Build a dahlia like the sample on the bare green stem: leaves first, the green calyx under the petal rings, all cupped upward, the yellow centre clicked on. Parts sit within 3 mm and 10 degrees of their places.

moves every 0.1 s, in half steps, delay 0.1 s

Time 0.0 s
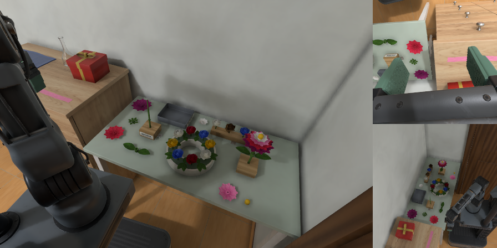C544 R368594391501600500404501528094e417527324

hold
R507492500
R516480502
R538494503499498494500
R563526502498492486495
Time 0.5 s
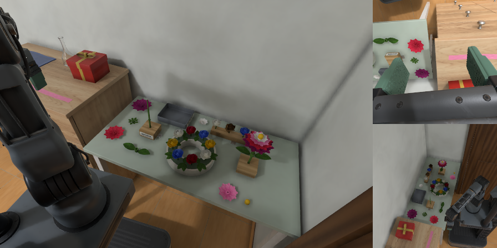C544 R371591391501600500404501527094e418527323

R583556502495484479500
R596570504493474472489
R604574504492464467500
R607574506489454465483
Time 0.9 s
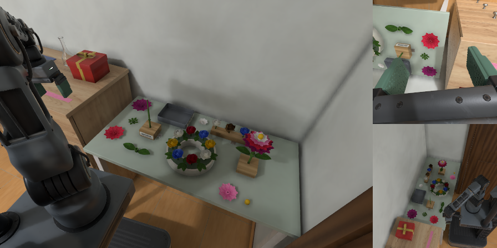C544 R387602392515599498402516516094e420527323

R605570510484448464500
R599566511480444466495
R592560510475442469500
R586556511473442473500
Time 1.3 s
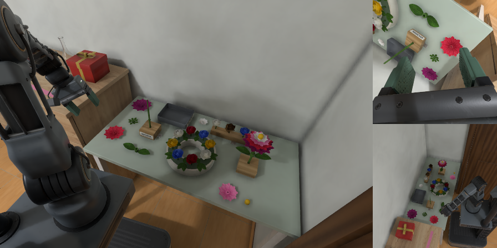C544 R410618393541591497411539476072e418528328

R579554511470442473500
R575554510466442475500
R568558508463444480500
R567562507459446482497
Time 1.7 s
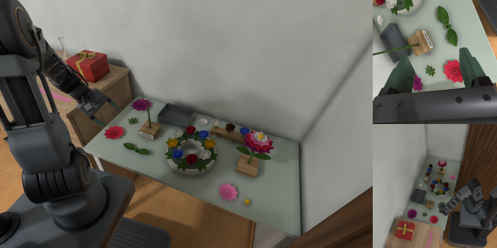C544 R430631396560580499444541428072e416530338

R564566505456450485500
R560574499452452487500
R558576493454460491500
R551570488462472494500
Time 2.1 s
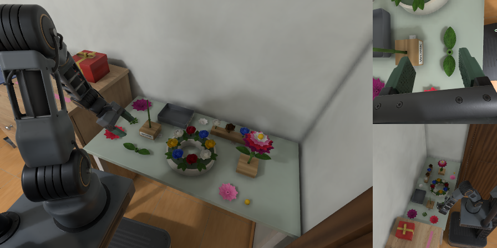C544 R443647396569573496479515403069e416536353

R537556490475484497500
R524540495490492500500
R512522497
hold
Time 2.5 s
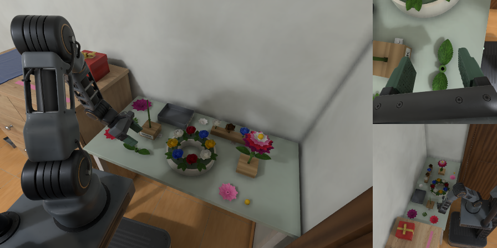C544 R450657394570571493490500401069e418543365

R500500500
hold
R500500500500500500460
R500510500500500500460
R498524499500500500460
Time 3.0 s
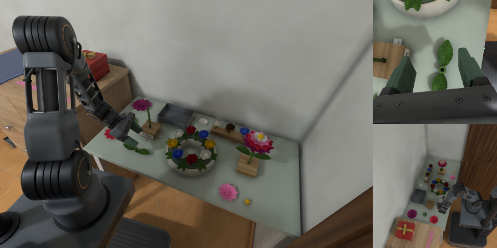C544 R451658393570571493490500400069e419544365

R497532498500500500460
R496536495500500500465
R496536495
R497532498
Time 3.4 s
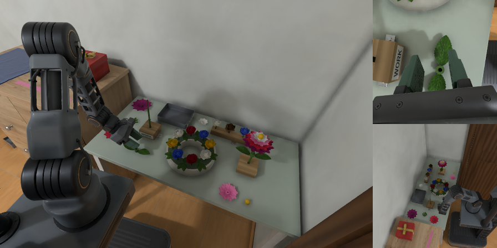C544 R451665393570571493490500401041e418548370

R498528499
R498524499
R500520500
R500516500
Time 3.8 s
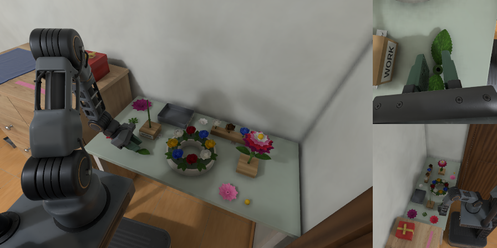C544 R450672392570571493490500401024e417553375

R501516498
R500516500
R500510500
R500504500
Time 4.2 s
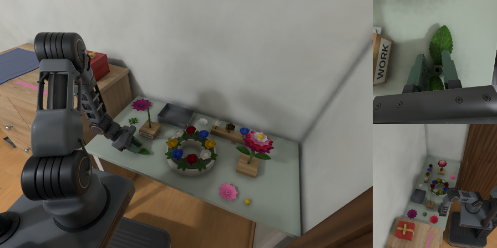C544 R450675392570571493490500401024e417556377

hold
hold
R500500500501500498497
hold
R501498498
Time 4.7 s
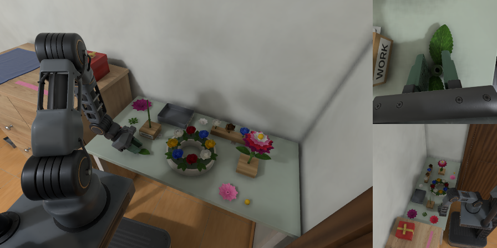C544 R450675392570571493490500401024e416557378

R501498498500500500497
hold
R500500500500500500497
hold
hold
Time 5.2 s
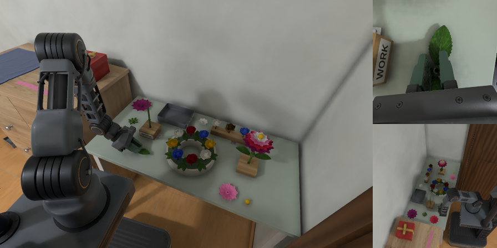C544 R450675392571571493490500401016e416557378

R500500500500500500496
R500500500500500500509
hold
R500500500500500500497
R500500500500500500507
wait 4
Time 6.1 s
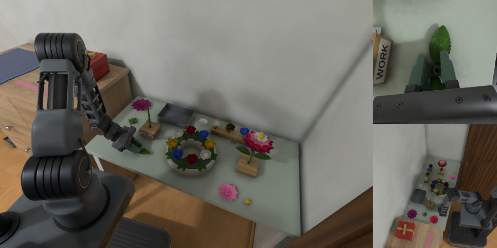C544 R450675392571571493490500400022e416557378

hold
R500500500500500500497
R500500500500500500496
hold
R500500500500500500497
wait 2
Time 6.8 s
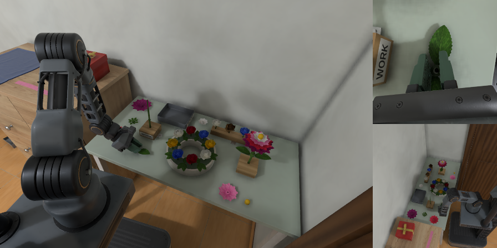C544 R450675392571571493490500400016e416557378

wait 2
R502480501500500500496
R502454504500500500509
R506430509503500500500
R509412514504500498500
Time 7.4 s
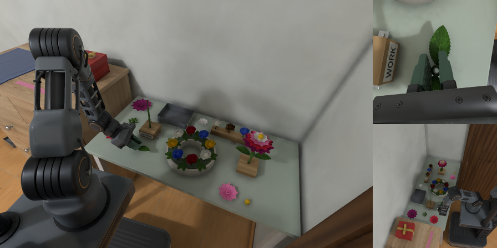C544 R450670393571571493490501400015e417553375

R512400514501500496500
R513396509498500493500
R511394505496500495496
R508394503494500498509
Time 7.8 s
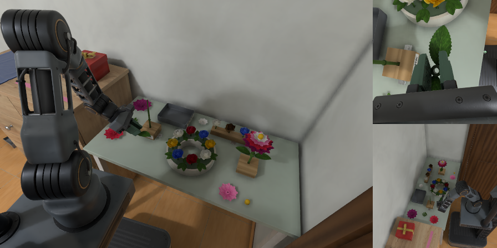C544 R453649395573569494490502400016e419539359

R505392504492500501500
R504394508493502502500
R502402514499502504500
R501420518504500505500
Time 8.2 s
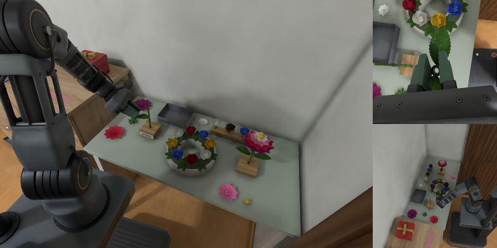C544 R454623397572569491490498401015e422531342

R501462513505500504500
R501502508
R502514504
hold
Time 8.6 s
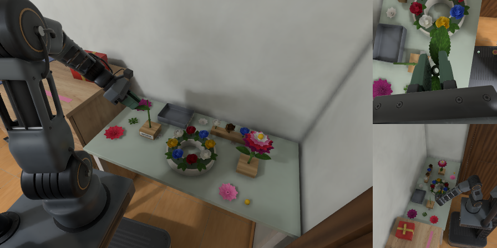C544 R454616399570571493490500401015e422529336

hold
hold
R506502519
R514504538
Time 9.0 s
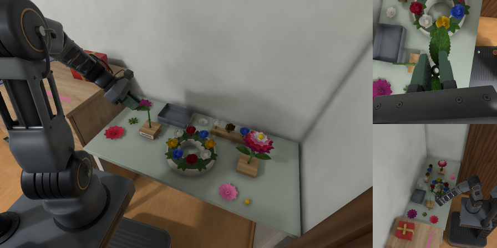C544 R454617399570571493490500401015e422529336

R519504551
R520504554
R520506557
R522506558
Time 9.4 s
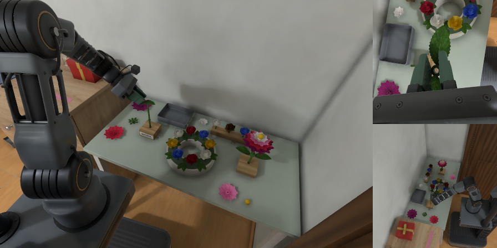C544 R459618411570571492489500401015e423532345

R520508554
R517510547
R511516528
R505522511
